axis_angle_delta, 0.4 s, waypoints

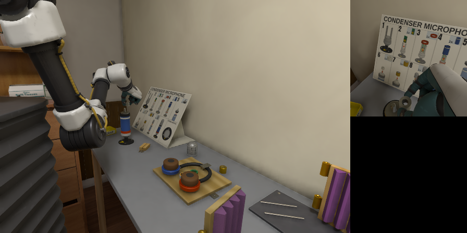R 534 -285 218, 44 38 -81, 65 -76 0, 9, tips 16 29 124, 15 62 126, 6 44 66, -10 41 59, -21 41 53. Base. Camera -410 -451 402, 96 -7 -26, -7 -100 2

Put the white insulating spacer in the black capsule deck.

position: 1.9 1.8 -1.3; rotation: -0.14 -0.99 0.03 0.7; gripper: 0.0; thumb: 0.0 0.5 -0.1; index: 0.1 -0.5 -0.1; middle: 0.0 0.0 0.0; ring: 0.0 0.0 0.0; little: 0.0 0.0 0.0
base: 0.0 0.0 0.0
